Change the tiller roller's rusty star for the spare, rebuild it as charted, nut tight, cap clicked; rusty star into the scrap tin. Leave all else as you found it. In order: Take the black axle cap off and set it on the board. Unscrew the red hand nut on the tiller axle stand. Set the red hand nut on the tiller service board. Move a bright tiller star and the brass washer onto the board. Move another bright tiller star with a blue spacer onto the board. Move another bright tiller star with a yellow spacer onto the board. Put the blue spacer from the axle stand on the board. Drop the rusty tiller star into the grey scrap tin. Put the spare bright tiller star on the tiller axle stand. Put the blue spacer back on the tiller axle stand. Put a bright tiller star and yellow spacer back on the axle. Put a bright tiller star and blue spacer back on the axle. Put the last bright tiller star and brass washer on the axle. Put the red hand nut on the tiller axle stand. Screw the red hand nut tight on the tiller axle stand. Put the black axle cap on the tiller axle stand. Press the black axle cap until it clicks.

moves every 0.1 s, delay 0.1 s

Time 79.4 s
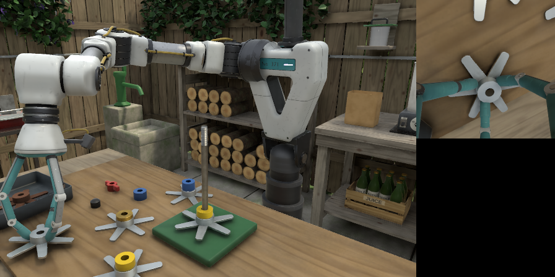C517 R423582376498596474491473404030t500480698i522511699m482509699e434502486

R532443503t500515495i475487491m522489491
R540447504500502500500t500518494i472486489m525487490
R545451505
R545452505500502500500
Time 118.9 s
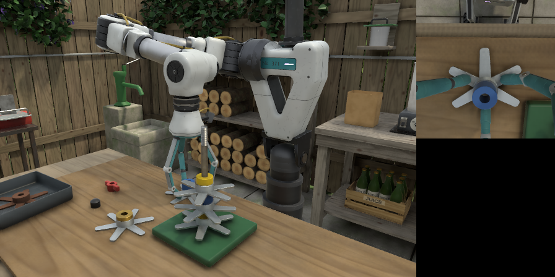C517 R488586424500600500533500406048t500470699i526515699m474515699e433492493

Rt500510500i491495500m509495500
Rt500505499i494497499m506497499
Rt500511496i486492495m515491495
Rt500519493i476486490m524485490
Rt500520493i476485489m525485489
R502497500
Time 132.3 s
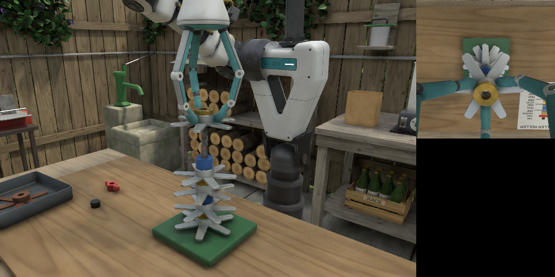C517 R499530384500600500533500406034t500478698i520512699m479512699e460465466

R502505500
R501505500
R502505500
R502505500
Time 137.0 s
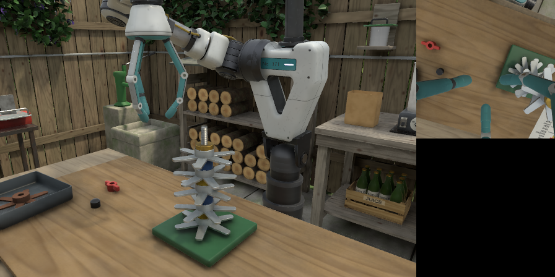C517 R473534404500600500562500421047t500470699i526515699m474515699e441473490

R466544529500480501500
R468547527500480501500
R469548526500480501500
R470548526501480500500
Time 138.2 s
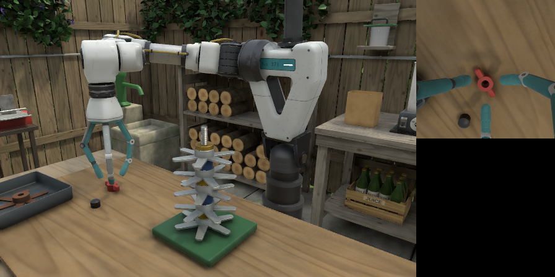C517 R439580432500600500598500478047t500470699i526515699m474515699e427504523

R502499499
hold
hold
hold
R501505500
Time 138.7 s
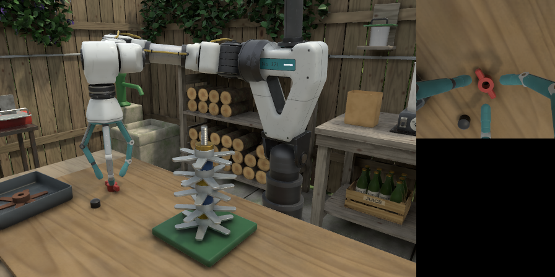C517 R439581432500600500598500479047t500470699i526515699m474515699e427504523

R501511500
R502516500
R502516500e500505500
R502511500
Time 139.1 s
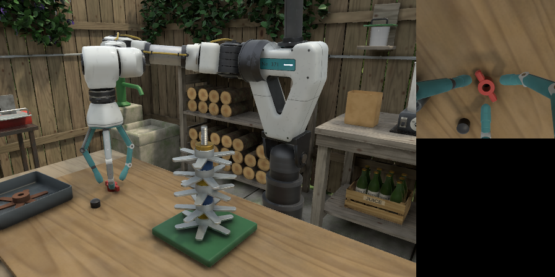C517 R438584432500600500598500479047t500470699i526515699m474515699e427506523

hold
hold
hold
hold
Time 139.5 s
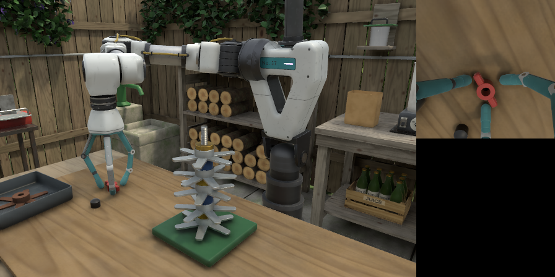C517 R439587432500600500598500479047t500470699i526515699m474515699e427506522

Rt500502500i498499500m502498500
Rt500508500i493496500m507496500
Rt500511500i490494500m510494500
Rt500511500i490494500m510494500
Rt500501500i499499500m501499500
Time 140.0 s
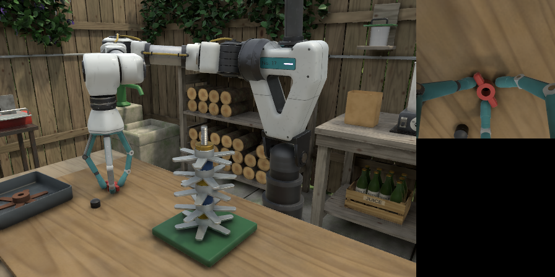C517 R439587432500600500598500479028t500480699i518510699m482510699e427506522

Rt500505498i493496497m508496497
Rt500512495i483490493m516492493
Rt500518493i476486490m523487490
R502496500t500516495
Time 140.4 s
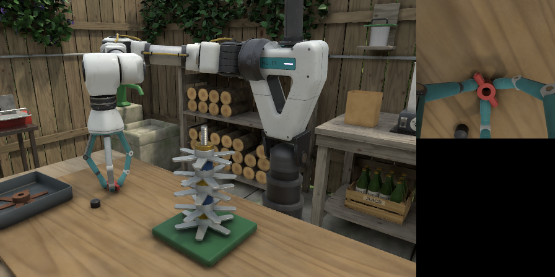C517 R438587432500600500598500479020t500483698i516509698m487507698e427506522

R502485500m520489492
R503470499
R509456494
R517448487i478486491
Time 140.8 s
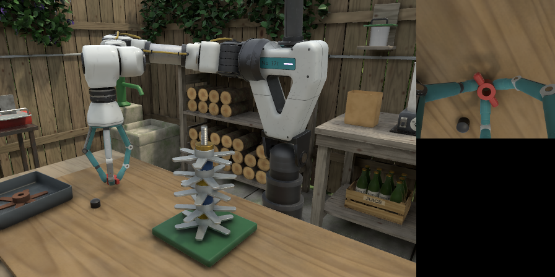C517 R439581432500600500598500479019t500484698i515510698m487507698e427505523

R525447480e504473478
R532449475
R535452473
R536452472
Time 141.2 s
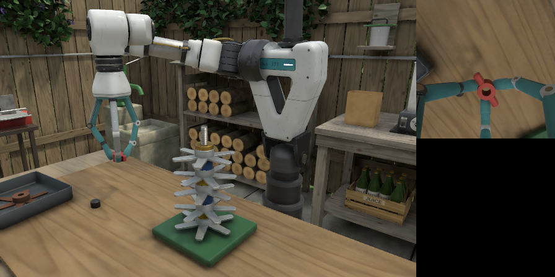C517 R448563425500600500598500479019t500484698i515509698m487507698e428496515

R536453472
R536453472e514472466
R536454472
R537455471i479485490
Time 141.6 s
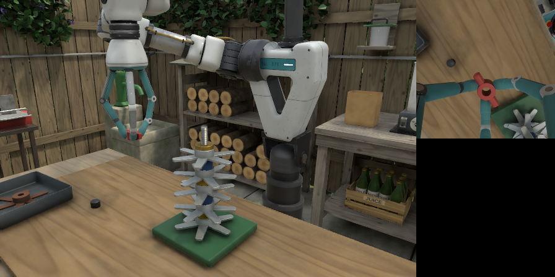C517 R460546415500600500598500479019t500484698i515509698m487507698e432486502

R540460470
R543465467e523478462
R546475464e526481458
R548483462e528485457
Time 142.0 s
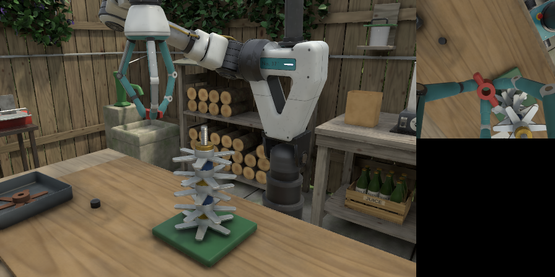C517 R474532403500600500598500479019t500484698i515509698m488507698e440476488

R550492461e529491456
R549498461e530495456
R545501465e527499462
R537502472e523500470
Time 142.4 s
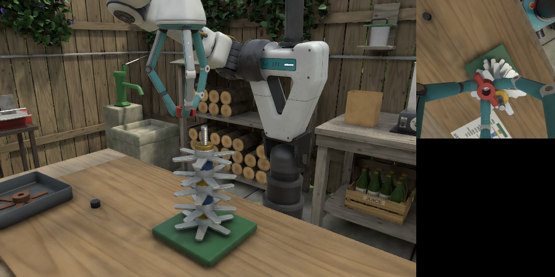C517 R491530389500600501598500479019t500484698i515509698m488507698e451471472

R523502483
Rm518490493
R503499499
hold
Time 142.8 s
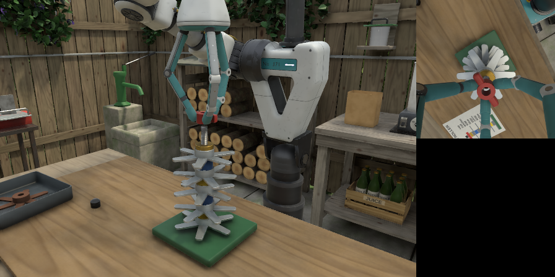C517 R499530383500600501598500479019t500484698i515509698m488507698e458471464

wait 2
R501500500
R501501500
R501503500
R501505500
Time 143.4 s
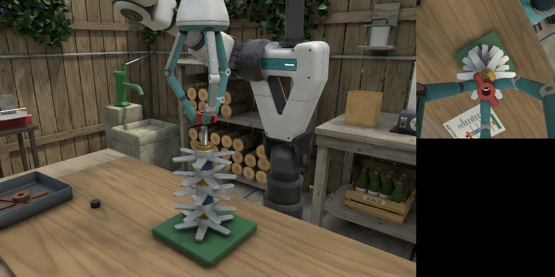C517 R499531383500600500598500479019t500484698i515509698m488507698e457471464

R501506500
R502506500
R502506500
R502508500
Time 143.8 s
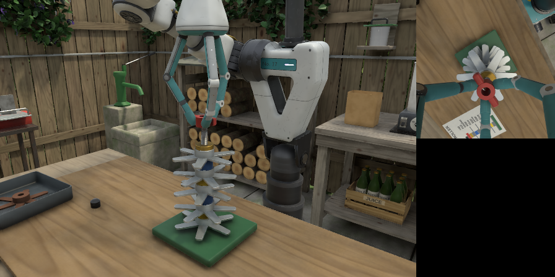C517 R499532383500600500598500479019t500483698i515509698m488507698e457472464

R501499499
hold
hold
R502499500
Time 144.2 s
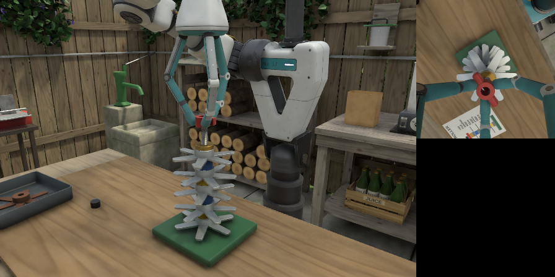C517 R499532383500600500598500479019t500483698i515508698m488506697e457473464

hold
hold
R503496500
R503493501
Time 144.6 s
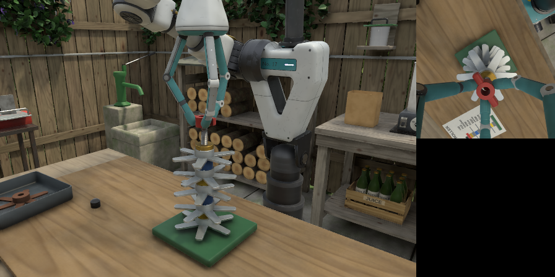C517 R499532383500600500598500479019t500483698i515508698m488506698e457473464

R503493501
R502495501
hold
hold
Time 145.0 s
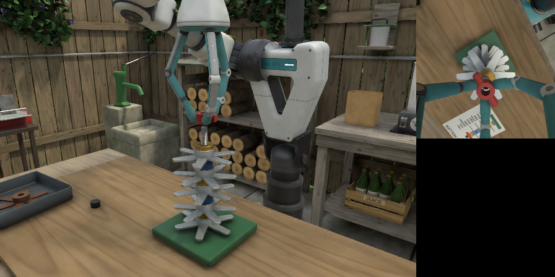C517 R499531383500600500598500479019t500483698i515508698m488506698e457472464

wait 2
R502500499t501517494i479486491m517490493
R502502499
R502505499
R502506500
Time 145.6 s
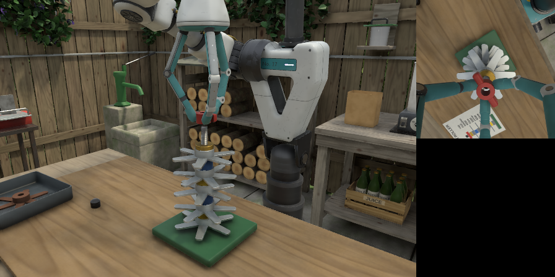C517 R499531383500600500598500479019t500483698i515509698m487506698e457472464

R502506501
R502506501
R502506500
R501506500
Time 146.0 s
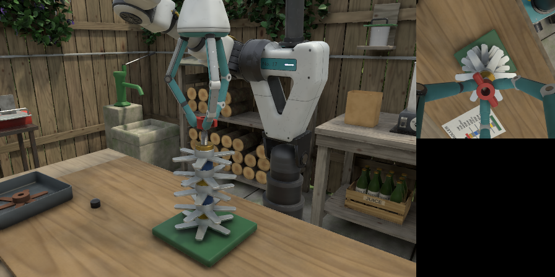C517 R499533383500600500598500479019t500483698i515509698m487506698e457473463

R501506500t501517494i480485492m518490493
R501506500
R502506500
R502506500
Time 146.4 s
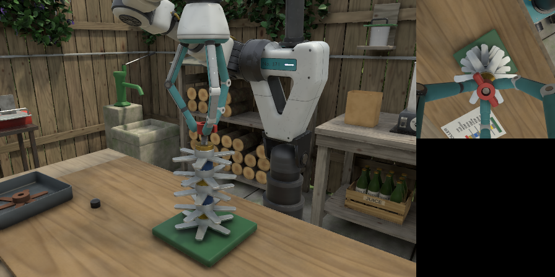C517 R499535383500600500598500479019t500484698i515509698m488507698e456474463

R502506500
R502506501
hold
hold
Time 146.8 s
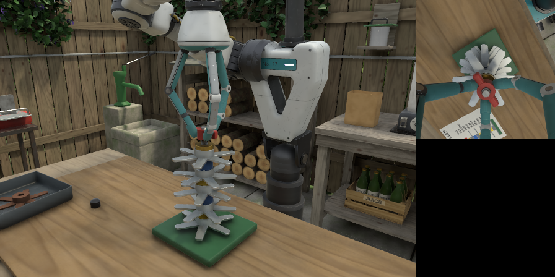C517 R499538383500600500598500479019t500484698i515509698m488507698e456476463

R502500501
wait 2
Rt500509497i488491495m510494496
Rt500501500i499499500m501499500
Rt500499500i501500500m499500500
Rt500499500i501501500m499501500
Rt500498500i501501500m499501500
Rt500498500i502501500m498501500
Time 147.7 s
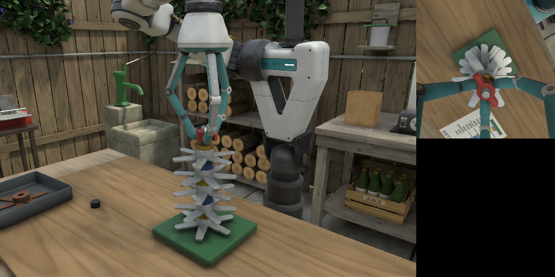C517 R499539383500600500598500479023t500482698i517510698m485507698e455476463

Rt500490500i507504500m490506500
Rt500482501i512507501m484510501
R501499500t500476501i516509501m483511501
Rt500481501i516509501m484510501
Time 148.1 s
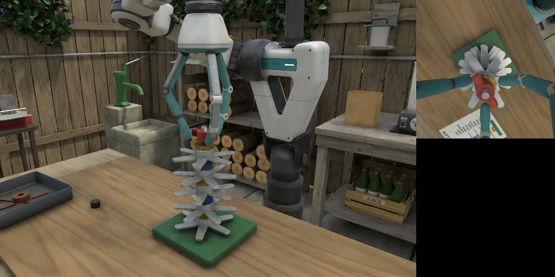C517 R499539383500600500598500479051t500466699i526515699m473515699e455476463

Rt500485500i516509500m485509500
Rt500487500i516509500m485509500
Rt500485500i516509500m485509500
Rt500484500i515509500m485509500
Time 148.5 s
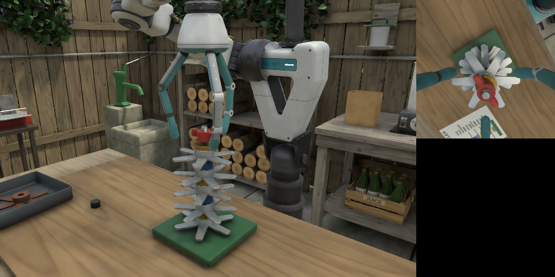C517 R499539383500600500598500479097t500444699i547527700m453527700e455476463

Rt500484500i514508500m485508500
hold
hold
hold
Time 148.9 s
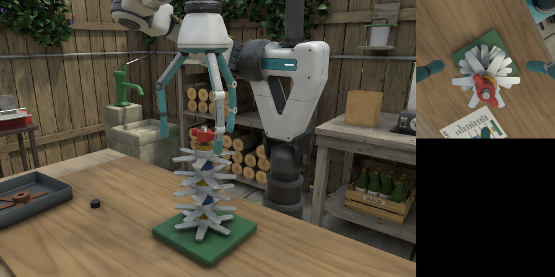C517 R499539383500600500598500479134t500426699i563537700m436536700e455476463

R507499498
R517499494e509496493
R527500490
R533500488
R531500495
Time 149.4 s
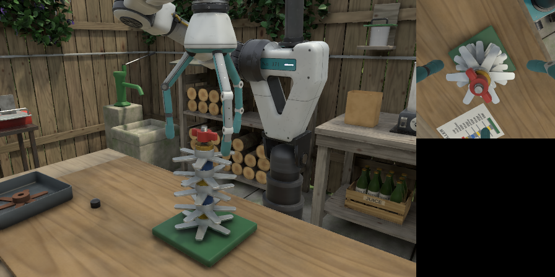C517 R503539382500600500598500479135t500426699i563537700m436536700e458475461

R522500510500498500500
R519499521499497500500
R528499524499495500500e498494506
R537499513500495500500
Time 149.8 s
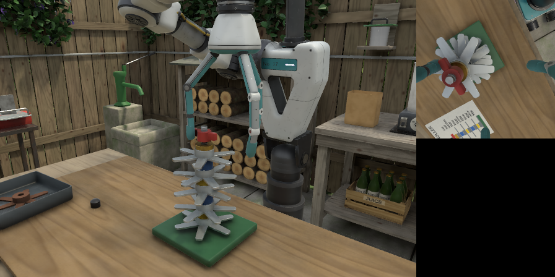C517 R512539383500600500598500481135t500425699i563537700m436536700e461474459

R539500493501494500500t500502501
R526500474501494500500t500504501
R504500464500494500500t500505501
R481500471500494500500t500505501
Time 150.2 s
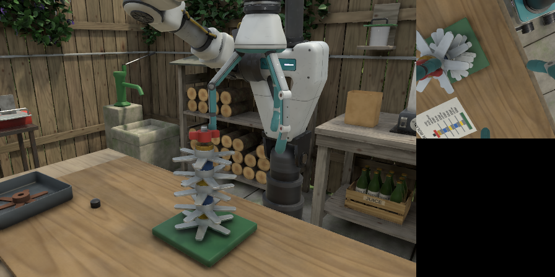C517 R523539383500600500599500488137t500423699i564537700m436536700e467473454

R464500490500494500500e486508507
R463500514500494500500e472503523
R475499535499494500500t500497499e467500530
R497499543499494500500t500495499e474497527
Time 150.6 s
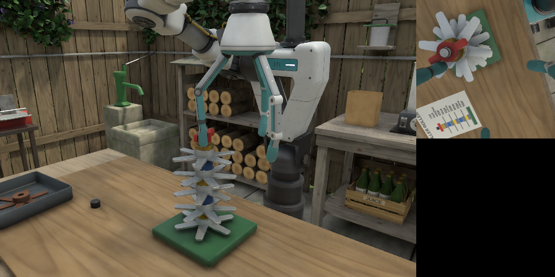C517 R514540377500600500600500495131t500431701i564537700m436536700e465476454

R521500539500494500500t500495499e490495513
R536500521501494500500t500497500
R540500496501494500500
R529500475501494500500t500502500
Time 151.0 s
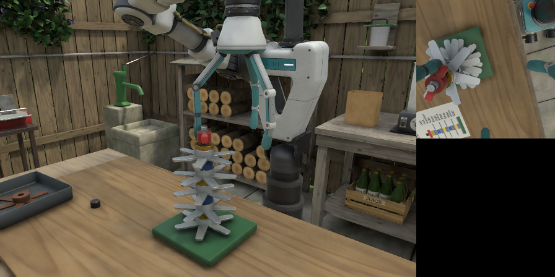C517 R517540390500600499600500503137t500423699i564537700m436536700e459474460

R508500464500494500500t500504500
R485500469500494500500t500504500
R466500486500494500500t500501500e488507507
R462500509500494500500
